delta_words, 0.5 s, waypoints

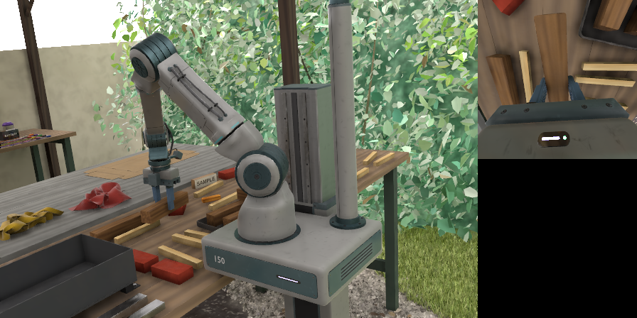R -281 486 1460, -1 100 0, 88 1 -48, 40. Base. Camera 585, -2 24 97, 100 9 0

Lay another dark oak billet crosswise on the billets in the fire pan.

R right 106 up 40 away 16 ccw 34 close 9 B500500500
